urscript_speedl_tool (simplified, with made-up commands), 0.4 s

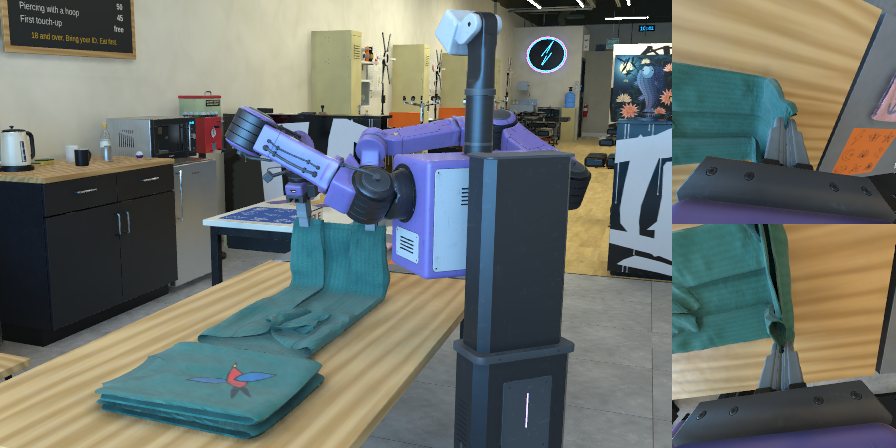R 93 355 1899, -1 100 -2, 38 2 92, 4. L -82 357 1971, 10 97 23, 37 -25 89, 4. Base. Camera 1346, 0 18 98, 100 0 0

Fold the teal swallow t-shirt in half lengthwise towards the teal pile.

right: speedl(in_tool([0.000, -0.132, -0.074, -0.03, -0.01, 0.00]), a=5)
right: rq_move(244)
left: speedl(in_tool([0.000, -0.106, -0.109, -0.30, -0.01, 0.00]), a=5)
left: rq_move(244)
set_base([0.000, 0.000, 0.000])
